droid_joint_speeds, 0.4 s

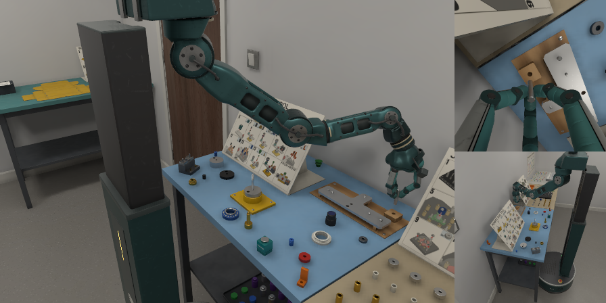R joints 29 46 55 -21 -67 -147, 584 -318 943, 0 0 -100, -50 86 0, 3, tips 0 -11 152, 12 7 151, -4 2 150. Torso joints 734. Base. Camera -335 -791 1529, 49 75 -44, 83 -55 -2

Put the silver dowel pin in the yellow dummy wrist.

[0.00, 0.00, 0.09, 0.01, -0.08, -0.03, 1.00, 0.000, 0.002, -0.002, -0.002, -0.002, -0.004, 0.000, 0.000, 0.000, 0.000, 0.000, 0.000, 0.000]
